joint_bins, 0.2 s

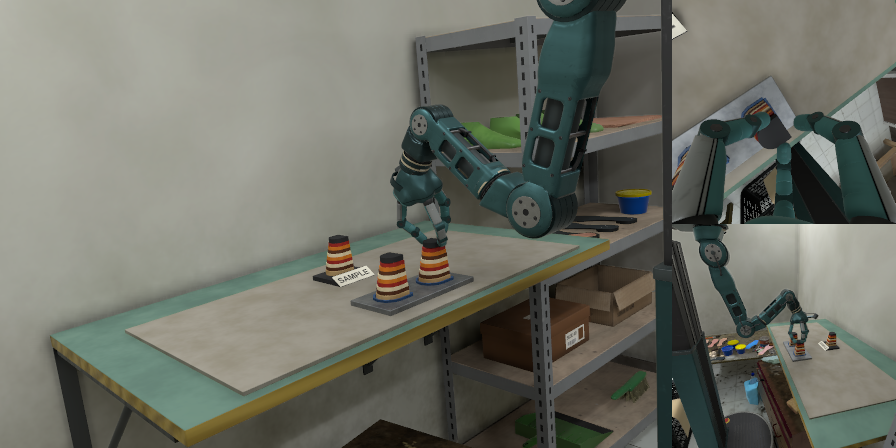R joints -1 9 122 1 -98 144, 445 -47 111, -1 -36 -93, -86 -47 19, 36, tips 0 -28 153, 19 11 151, -25 15 152. Torso joints 793. Base. Camera -428 905 409, 77 -61 -20, -64 -76 -11

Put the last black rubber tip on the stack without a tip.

128 128 127 128 129 128 37 128 128 128 128 128 128 128 128 128 128 128 128 128
